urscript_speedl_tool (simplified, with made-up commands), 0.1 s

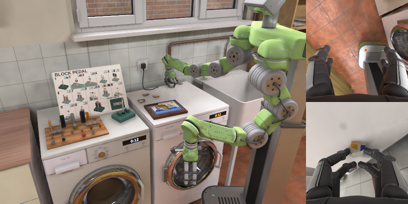R 155 731 1863, 19 92 33, -87 0 50, 30, tips 18 -22 146, 18 24 146, -18 10 142, -18 -9 142. L 163 792 877, 0 100 0, 5 0 100, 126, tips 18 74 147, 18 -74 147, -18 -74 147, -18 74 147. Base. Camera 1603, 0 43 90, 100 1 0

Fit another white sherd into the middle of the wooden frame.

right: speedl(in_tool([-0.014, -0.006, -0.081, -0.09, -0.04, -0.06]), a=5)
right: rq_move(225)
right: set_thumb([0.000, -0.047, 0.018])
right: set_index([0.000, 0.057, 0.028])
right: set_middle([0.000, 0.066, 0.028])
right: set_ring([0.000, -0.066, 0.028])
left: speedl(in_tool([0.001, 0.003, -0.001, 0.00, 0.00, 0.00]), a=5)
left: rq_move(0)
left: set_thumb([0.000, 0.000, 0.000])
left: set_index([0.000, 0.000, 0.000])
left: set_middle([0.000, 0.000, 0.000])
left: set_ring([0.000, 0.000, 0.000])
set_base([0.000, 0.000, 0.00])
